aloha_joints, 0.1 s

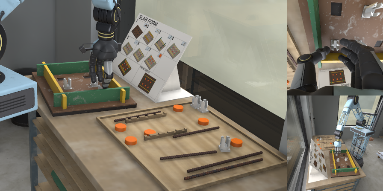R joints -8 45 10 104 -7 29 -44, 707 195 886, 4 8 -100, 42 90 8, 33, tips 0 -28 176, 30 23 177, 0 29 178, -30 23 177. Torso joints 569. Camera -492 -1059 1556, 70 60 -39, 67 -74 6
[-0.136, 0.790, 0.172, 1.810, -0.120, 0.498, -0.775, 0.22, 0.000, -0.028, 0.176, 0.030, 0.023, 0.177, 0.000, 0.029, 0.178, -0.030, 0.023, 0.177, 0.569]

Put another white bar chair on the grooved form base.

[-0.094, 0.737, 0.185, 1.824, -0.114, 0.543, -0.799, 0.22, 0.000, -0.030, 0.176, 0.030, 0.027, 0.178, 0.000, 0.028, 0.178, -0.030, 0.027, 0.178, 0.569]
